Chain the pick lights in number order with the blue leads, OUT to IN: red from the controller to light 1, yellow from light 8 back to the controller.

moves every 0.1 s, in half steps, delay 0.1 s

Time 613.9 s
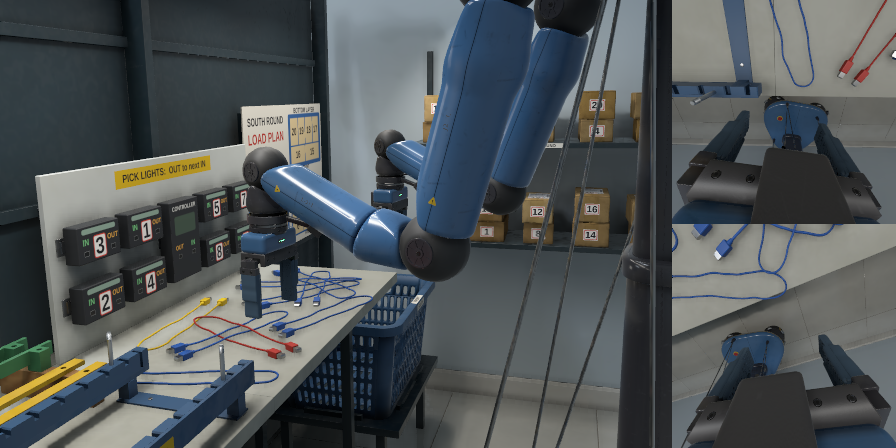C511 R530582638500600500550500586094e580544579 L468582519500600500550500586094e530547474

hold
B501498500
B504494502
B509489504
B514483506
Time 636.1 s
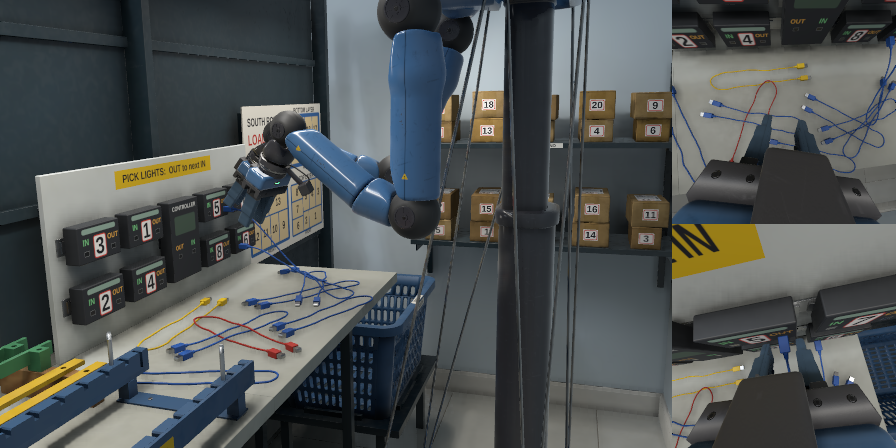C511 R429561692442578522536500593034e537544664 L449561608459587529558500582034e533550555

R581528507501520502500
R583554518501522502500
R575564528500524500500
R568570535500524500500
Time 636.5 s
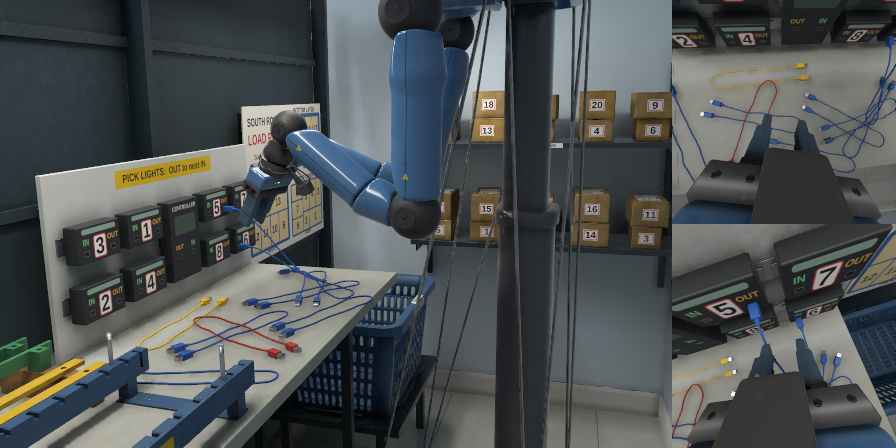C511 R445569694445578531549500587034e550548661 L450561608459587529558500582034e533550555

R561572539501524502500
R557576540503524501500
R557574540502524499500
R558574541500524500500
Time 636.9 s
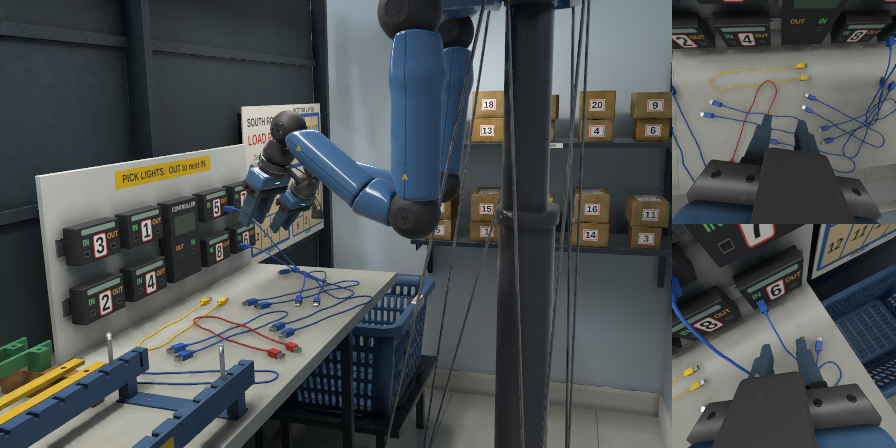C511 R460588704452577542566500575034e565550658 L449561608459587529558500582034e533550555

R553574542501524502500
R538580540501520502500
R518582536500514500500
R488566518
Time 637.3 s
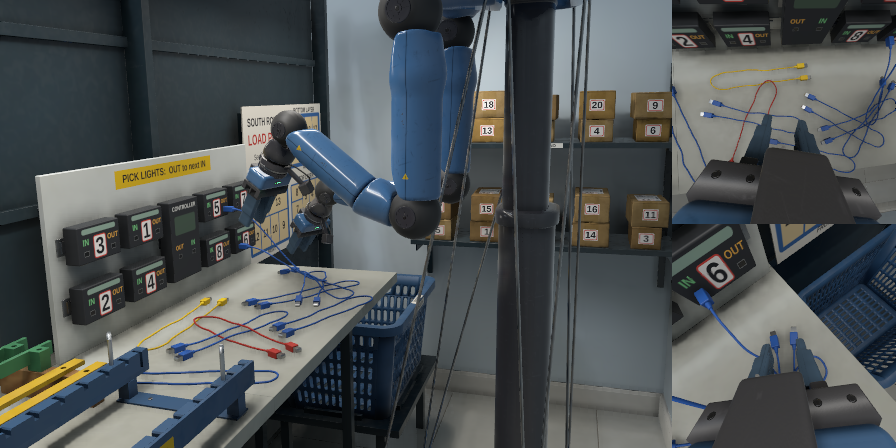C511 R468603711458577548576500566034e569550657 L450561608459587529558500582034e533550555

R465546497502502499500
R463524483
R473506480
R485498484
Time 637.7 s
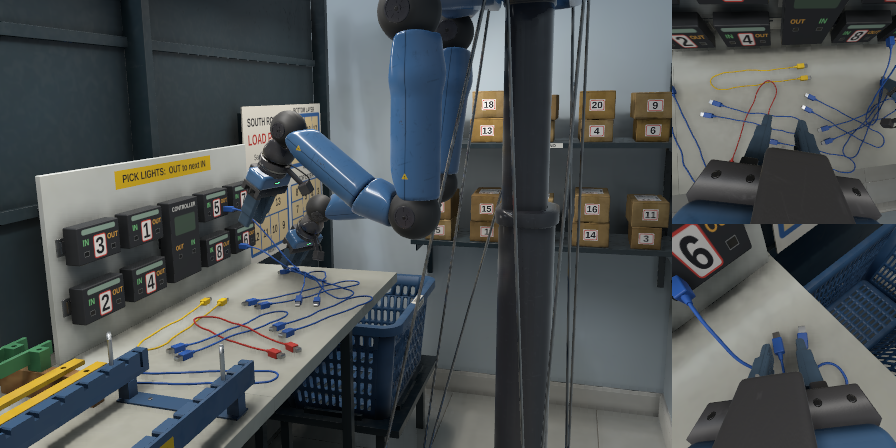C511 R461612710459577550577499564034e560549660 L449561608459587529558500582034e533550555

R492498491
hold
hold
hold
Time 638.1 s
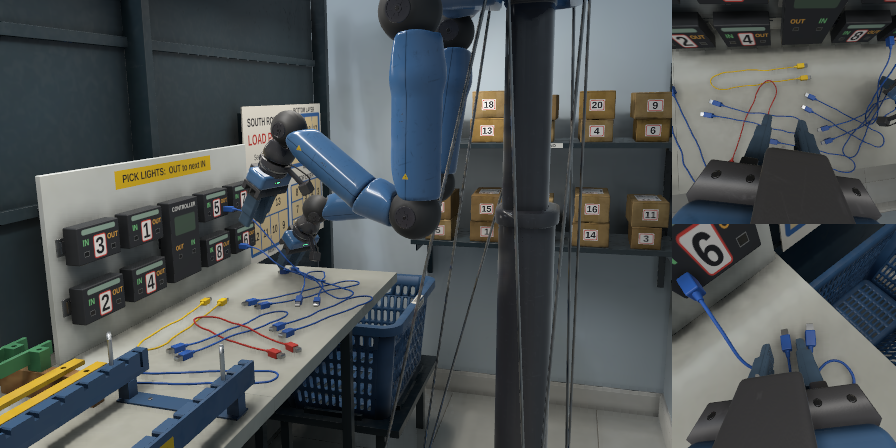C511 R460612709459577550577500564034e560549660 L450561608459587529558500582034e533550555

hold
R499498498
hold
hold
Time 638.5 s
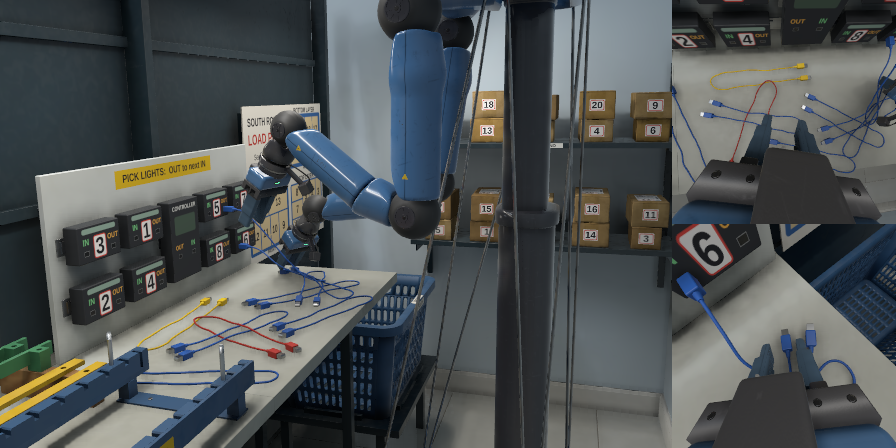C511 R460612709459577550577500564034e560549660 L449561608459587529558500582034e533550555

hold
R501504502490498492500
R502508503479496483500
R497510507475494480500
R494512509479496483500
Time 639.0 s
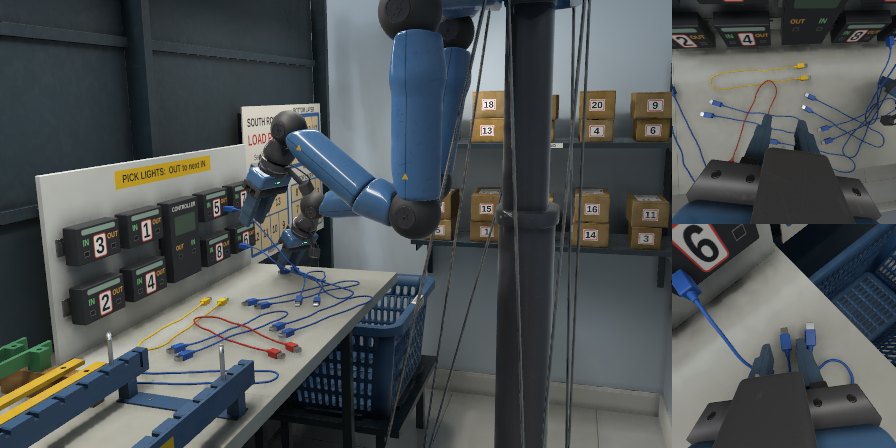C511 R460613710463583543576500565034e557549661 L450561608459587529558500582034e533550555

R494514509489498490500
R493512507
R496506505
hold
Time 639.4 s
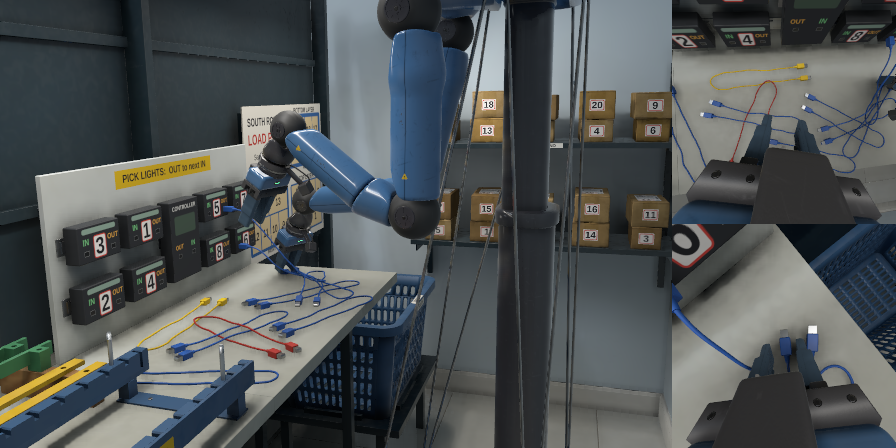C511 R459616711469589534574500567034e550548664 L449561608459587529558500582034e533550555

hold
hold
hold
R498502501510500508500
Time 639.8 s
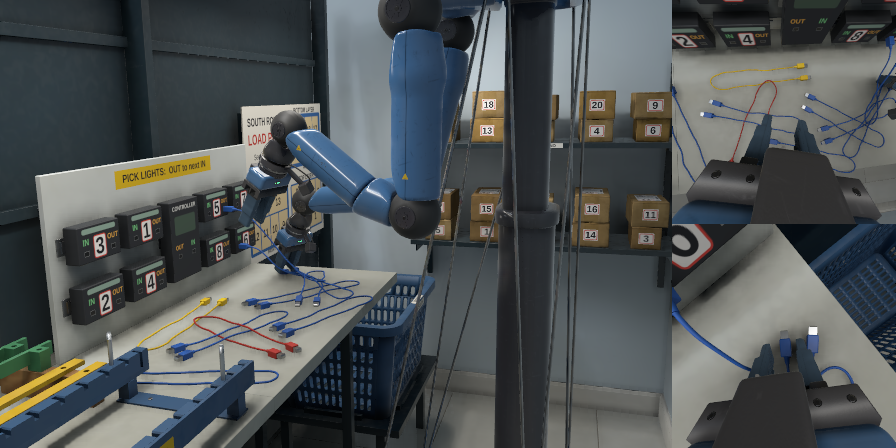C511 R459616712469589534574500567034e550548664 L449561608459587529558500582034e533550555

R499502503518500517500
R501502502522500519500
R499500503521500517500
R500500500512500511500
